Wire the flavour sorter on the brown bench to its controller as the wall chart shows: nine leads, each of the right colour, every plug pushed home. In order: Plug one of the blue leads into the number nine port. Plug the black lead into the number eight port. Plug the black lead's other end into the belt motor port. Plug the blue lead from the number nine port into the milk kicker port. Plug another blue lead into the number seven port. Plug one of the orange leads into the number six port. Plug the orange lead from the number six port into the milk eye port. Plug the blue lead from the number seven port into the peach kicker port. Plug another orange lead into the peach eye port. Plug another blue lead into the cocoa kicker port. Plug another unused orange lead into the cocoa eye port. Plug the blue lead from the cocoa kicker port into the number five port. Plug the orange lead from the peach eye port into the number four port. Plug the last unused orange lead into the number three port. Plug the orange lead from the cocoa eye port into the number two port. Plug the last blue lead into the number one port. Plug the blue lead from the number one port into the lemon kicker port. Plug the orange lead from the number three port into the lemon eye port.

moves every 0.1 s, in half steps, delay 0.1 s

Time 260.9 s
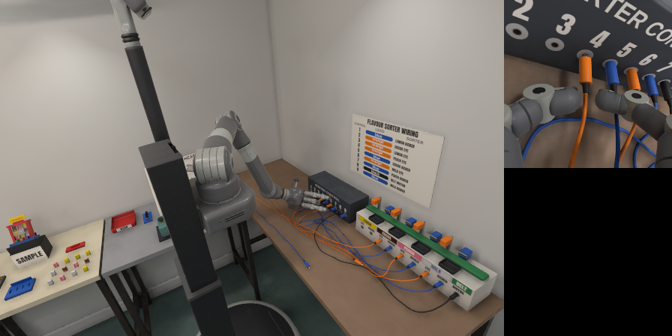C527 R555710542588546508532453418012t500481658i530617663m500517660r470618662e457586544

R502500501m500495500
Rt500504500m500495500
Rt500504500m500495500
Rt500504500m500495500
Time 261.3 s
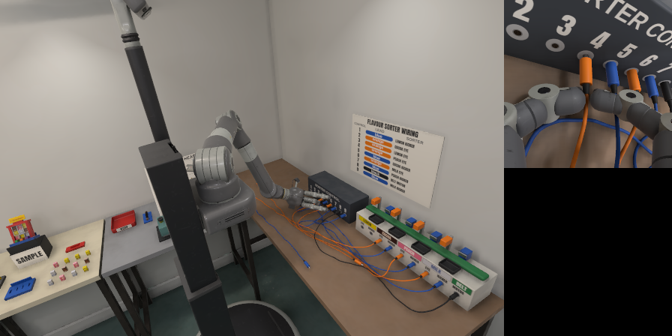C527 R555710542588547508532453418002t500486658i530624657m500511660r470624657e457586544

Rt500499500m500494500
Rt500502498i500500501m500496497r500500501
Rt500505497i500494505m500492495r500495504
Rt500505498i500493506m500494496r500493506
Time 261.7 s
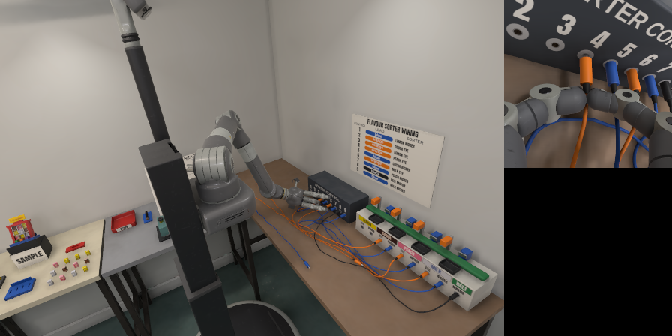C527 R555710542588547508532453418000t500486659i530625657m500509661r470625657e457586544

Rt500505498i500494505m500493496r500493506
R502500501i500498502r500497502
Rt500506497i500498501m500492495r500498501
Ri500498502m500491495r500498501
